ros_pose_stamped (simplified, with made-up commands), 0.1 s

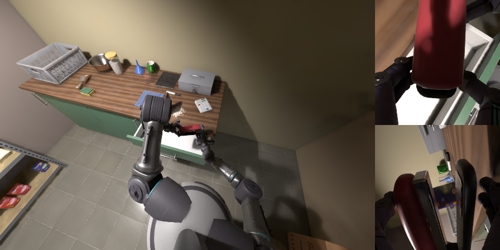R 401 184 864, 71 71 -6, -20 11 -97, 71, tips 0 -41 96, 8 41 97, -8 41 97. L 328 263 881, 48 -46 -74, -69 -72 0, 23, tips 0 17 95, 8 -17 97, -8 -17 96. Camera 40 38 1505, 46 29 -84, 54 -84 0
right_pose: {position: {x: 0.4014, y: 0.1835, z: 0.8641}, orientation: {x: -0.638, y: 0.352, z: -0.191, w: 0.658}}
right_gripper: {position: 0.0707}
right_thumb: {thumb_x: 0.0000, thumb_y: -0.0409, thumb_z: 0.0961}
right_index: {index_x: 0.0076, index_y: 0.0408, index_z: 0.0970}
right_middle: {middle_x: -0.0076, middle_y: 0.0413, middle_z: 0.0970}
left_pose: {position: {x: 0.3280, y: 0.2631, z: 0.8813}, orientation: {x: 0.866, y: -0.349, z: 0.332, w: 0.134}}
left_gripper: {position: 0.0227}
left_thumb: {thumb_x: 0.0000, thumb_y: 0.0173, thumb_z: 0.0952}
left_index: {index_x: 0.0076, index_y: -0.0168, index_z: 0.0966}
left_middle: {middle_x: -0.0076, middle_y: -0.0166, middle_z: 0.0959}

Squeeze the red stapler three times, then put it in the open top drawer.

right_pose: {position: {x: 0.4013, y: 0.1834, z: 0.8641}, orientation: {x: -0.638, y: 0.352, z: -0.191, w: 0.658}}
right_gripper: {position: 0.0680}
right_thumb: {thumb_x: 0.0000, thumb_y: -0.0403, thumb_z: 0.0961}
right_index: {index_x: 0.0076, index_y: 0.0398, index_z: 0.0970}
right_middle: {middle_x: -0.0076, middle_y: 0.0397, middle_z: 0.0970}
left_pose: {position: {x: 0.3276, y: 0.2629, z: 0.8826}, orientation: {x: 0.865, y: -0.349, z: 0.334, w: 0.135}}
left_gripper: {position: 0.0077}
left_thumb: {thumb_x: 0.0000, thumb_y: -0.0147, thumb_z: 0.0751}
left_index: {index_x: 0.0076, index_y: 0.0139, index_z: 0.0759}
left_middle: {middle_x: -0.0076, middle_y: 0.0103, middle_z: 0.0839}
